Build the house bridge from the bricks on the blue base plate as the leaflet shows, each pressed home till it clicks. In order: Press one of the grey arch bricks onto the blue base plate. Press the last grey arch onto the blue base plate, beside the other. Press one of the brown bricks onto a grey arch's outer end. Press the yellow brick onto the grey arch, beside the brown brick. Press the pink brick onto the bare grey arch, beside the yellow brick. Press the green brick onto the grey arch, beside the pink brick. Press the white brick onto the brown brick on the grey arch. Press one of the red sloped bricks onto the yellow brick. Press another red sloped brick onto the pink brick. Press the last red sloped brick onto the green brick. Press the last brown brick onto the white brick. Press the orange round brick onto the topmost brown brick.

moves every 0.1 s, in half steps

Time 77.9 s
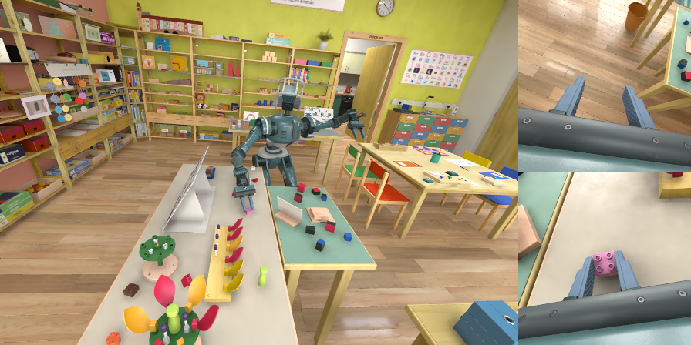C526 R499668487528567431407500462030e477635599 L696596636519566428403500474056e686595742

R501478502
R513462509500496500500
R526450519500492500500
R547442532500486500500
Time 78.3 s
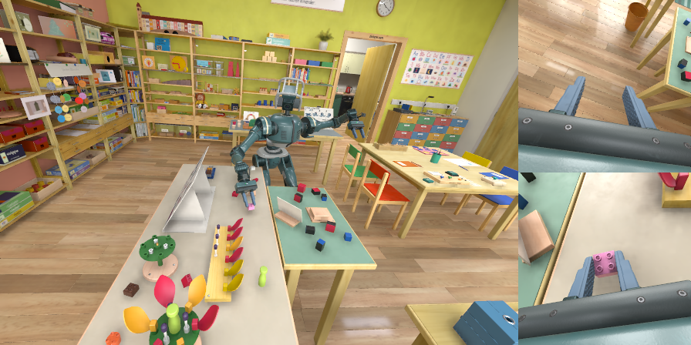C526 R502660489530567432409500459030e475633599 L696596636519566428403500474056e686595742

R566444543500480500500
R578448547500476500500e494502506
R585452547500476500500
R591456546500476500500
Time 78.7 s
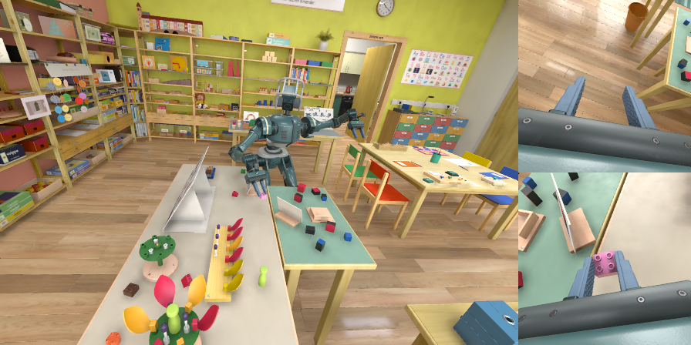C526 R519649499541567438416500445030e473632600 L696596636519566428403500474056e686595742

R594460546500476500500
R596468545500478500500
R595472544500478500500
R598472541500476500500
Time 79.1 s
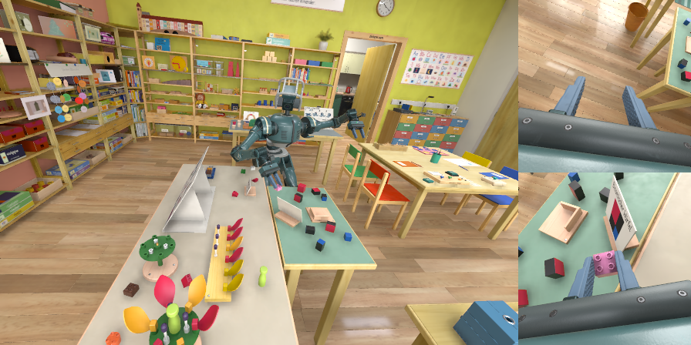C526 R537642507550567445426500433030e477632598 L696596636519566428403500474056e686595742

R597476540500476500500
R597480540499478498500
R587486535499480498500
R564490525500484500500
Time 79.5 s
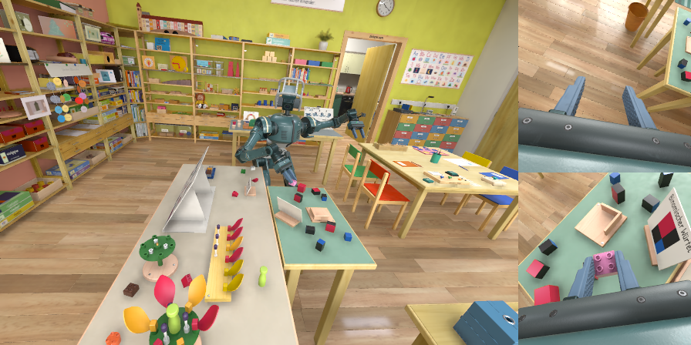C526 R561637517560566455440500420030e486632593 L696596636519566428403500474056e686595742

R541494516500490500500
R519496507500496500500
R506500501
hold
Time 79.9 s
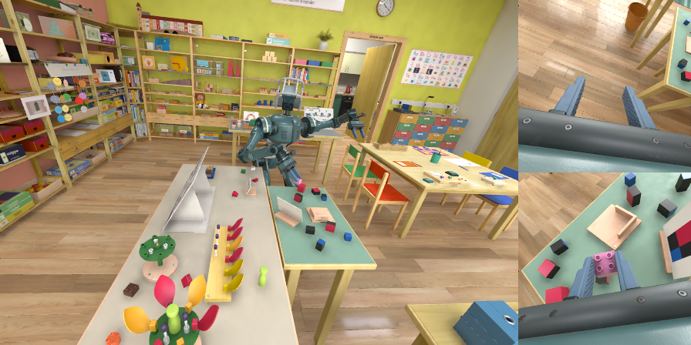C526 R567636519561567458444500417030e489632592 L696596636519566428403500474056e686595742

hold
B499500499
B499500495
B499500487
